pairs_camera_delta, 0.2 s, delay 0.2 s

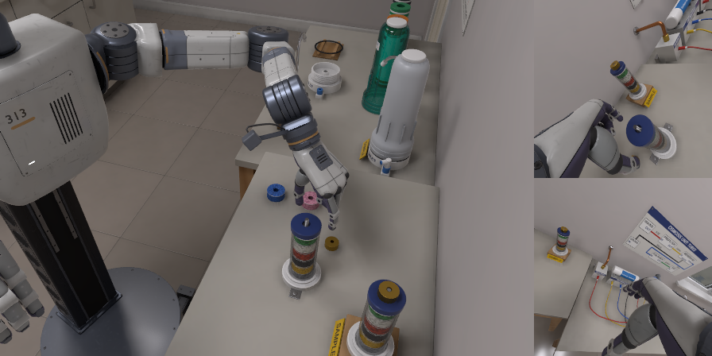R -278 105 446, -1 73 68, 81 40 -42, 96, tips 15 -12 123, 21 106 124, 4 106 125, -13 107 122, -28 104 102. L 94 65 839, -1 73 68, -67 -51 53, 47, tips 15 -5 125, 15 -89 125, 6 -44 72, -10 -40 62, -21 -39 58. Base. Camera 800, 1 -73 -68

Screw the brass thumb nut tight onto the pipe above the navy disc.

R: position x=+1 y=+0 z=+0 | L: position x=+39 y=+29 z=+85 grip=+1 thumb thumb_x=-1 thumb_y=+0 thumb_z=+0 index index_x=+0 index_y=-1 index_z=+0 middle middle_x=+0 middle_y=+0 middle_z=+2 ring ring_x=+0 ring_y=+0 ring_z=+3 little little_x=+1 little_y=+0 little_z=+2
